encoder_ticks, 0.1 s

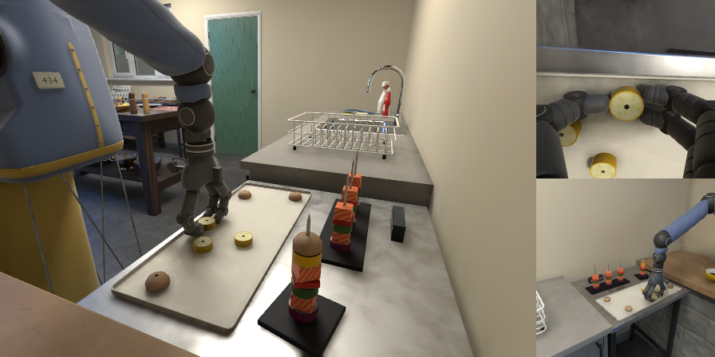R joints 110 32 -122 122 -62 3 93, 626 -129 7, 0 2 -100, 13 99 2, 34, tips 0 -30 158, 15 26 160, -15 27 160. Torso joints 657. Camera 917 -664 340, -24 91 -34, 97 25 1
3294,2413,655,3435,1339,2080,3109,34,0,-30,158,15,26,160,-15,27,160,657

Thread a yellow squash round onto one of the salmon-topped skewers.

3295,2413,656,3435,1338,2080,3109,30,0,-28,157,15,26,159,-15,26,160,657
